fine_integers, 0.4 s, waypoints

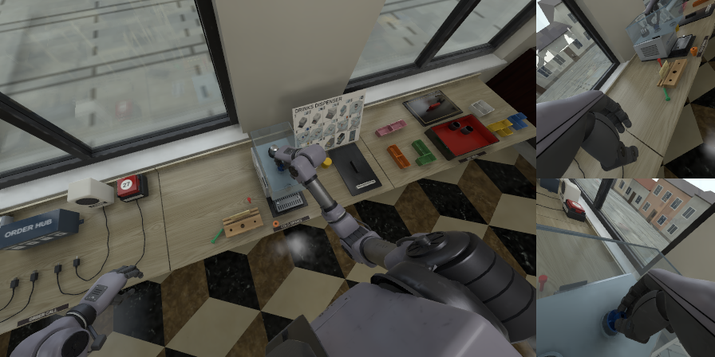R 485 -298 210, 5 -1 -100, 96 26 5, 7, tips 15 32 124, 21 56 126, 5 52 125, -12 43 55, -28 40 50. L 390 389 249, 0 0 -100, -71 71 0, 31, tips 15 -24 124, 22 -69 126, 5 -69 125, -13 -70 122, -33 -70 110. Base. Camera 208 -33 942, 32 -22 -92, -57 -82 0
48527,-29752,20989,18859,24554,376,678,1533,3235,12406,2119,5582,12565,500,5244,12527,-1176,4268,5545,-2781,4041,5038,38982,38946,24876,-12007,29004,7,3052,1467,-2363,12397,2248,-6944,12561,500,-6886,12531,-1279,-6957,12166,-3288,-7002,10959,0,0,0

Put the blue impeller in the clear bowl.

48494,-29772,19887,18866,24557,407,0,1716,4883,11847,2025,4641,12246,500,4418,12120,-1166,4271,5539,-2739,3967,5090,39016,38963,24843,-12008,29008,7,3008,1479,-2355,12388,2239,-6868,12576,500,-6890,12528,-1307,-6959,12164,-3251,-6965,10977,-3,-11,0
